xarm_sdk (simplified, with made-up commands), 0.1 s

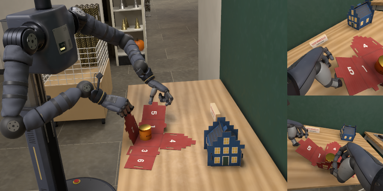R 424 -79 927, 20 42 -88, 98 -10 18, 0, tips 18 35 105, 20 49 106, 6 45 63, -10 43 56, -22 42 50. L 529 105 882, 3 -34 -94, -100 -7 -1, 28, tips 16 -17 107, 16 -76 108, 6 -43 74, -10 -40 66, -22 -39 59. Base. Camera 894 -1262 1555, -29 87 -39, 96 28 -7
right.set_servo_cartesian([424.0, -79.2, 927.5, 168.5, -25.8, 89.4])
right.set_gripper_position(0)
right.move_thumb(17.8, 35.3, 105.5)
right.move_index(20.1, 49.1, 105.6)
right.move_middle(6.5, 45.5, 62.8)
right.move_ring(-10.4, 42.9, 55.7)
right.move_little(-22.0, 41.7, 50.5)
left.set_servo_cartesian([528.9, 105.1, 881.7, -179.6, -20.0, -86.1])
left.set_gripper_position(245)
left.move_thumb(16.1, -17.2, 106.9)
left.move_index(16.3, -76.5, 107.6)
left.move_middle(6.3, -43.3, 73.8)
left.move_ring(-9.9, -39.9, 65.8)
left.move_little(-21.6, -39.2, 59.0)
base.move(0.0, 0.0, 0.0)

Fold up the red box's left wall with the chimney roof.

right.set_servo_cartesian([424.1, -79.2, 922.3, 168.8, -25.7, 89.1])
right.move_thumb(19.5, 47.5, 98.1)
right.move_index(21.9, 37.7, 98.1)
right.move_middle(6.5, 45.5, 62.7)
right.move_ring(-10.6, 43.2, 55.6)
right.move_little(-21.6, 41.7, 50.3)
left.set_servo_cartesian([532.0, 74.0, 913.6, -179.8, -20.0, -86.1])
left.set_gripper_position(247)
left.move_thumb(16.1, -17.1, 106.9)
left.move_index(16.3, -76.6, 107.6)
left.move_middle(6.4, -43.3, 73.9)
left.move_ring(-9.9, -39.8, 65.8)
left.move_little(-21.4, -39.3, 59.0)
base.move(0.2, 0.0, 0.0)
